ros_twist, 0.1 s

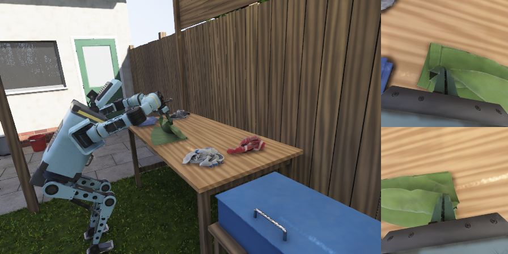R 658 -209 373, 43 -1 -90, -2 -100 0, 4. L 731 164 316, 43 -1 -90, -2 -100 0, 3. Base. Camera 42 -1702 776, 45 85 -28, 87 -48 -6

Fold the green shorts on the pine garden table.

right_twist: {linear: {x: -0.054, y: 0.028, z: -0.027}, angular: {x: 0.00, y: -0.34, z: 0.04}}
right_gripper: {position: 0.000}
left_twist: {linear: {x: -0.035, y: 0.021, z: -0.008}, angular: {x: -0.04, y: -0.30, z: 0.00}}
left_gripper: {position: 0.001}
cmd_vel: {linear: {x: 0.000, y: 0.000}, angular: {z: 0.00}}
